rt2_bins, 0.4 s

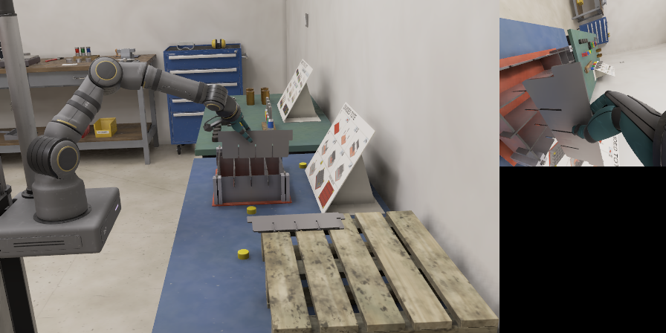R 582 302 993, 54 0 -84, 8 100 6, 0, tips 12 32 104, 19 41 105, 4 43 105. Base. Camera 524 -1313 1444, 3 95 -32, 100 -5 -3

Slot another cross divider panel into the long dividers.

0 119 202 110 131 123 125 254 127 128 127 128 128 128 128 128 127 128 128 128
